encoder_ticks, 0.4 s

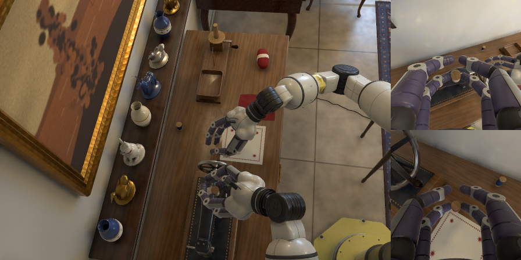R joints 24 55 -11 118 -122 70 -79, 783 -475 99, 69 28 -67, 37 -93 0, 22, tips 29 -24 235, 29 24 235, -29 26 235, -29 -26 235. L joints 99 7 -77 94 -122 76 -32, 793 -204 360, 66 -39 -64, -51 -86 0, 9, tips 29 19 232, 29 -16 231, -29 -25 234, -29 26 234. Torso joints 518. Camera 715 175 1634, 9 -43 -90, -99 1 -11
2321,2673,1917,3386,658,2844,1146,22,29,-24,235,29,24,235,-29,26,235,-29,-26,235,3174,2131,1171,3115,658,2907,1687,9,29,19,232,29,-16,231,-29,-25,234,-29,26,234,518

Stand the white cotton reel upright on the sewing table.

2421,2674,1908,3406,686,2936,1188,23,29,-24,235,29,24,235,-29,19,232,-29,-19,233,3147,2147,1144,3216,607,2939,1782,8,29,19,231,29,-15,231,-29,-15,231,-29,17,231,519
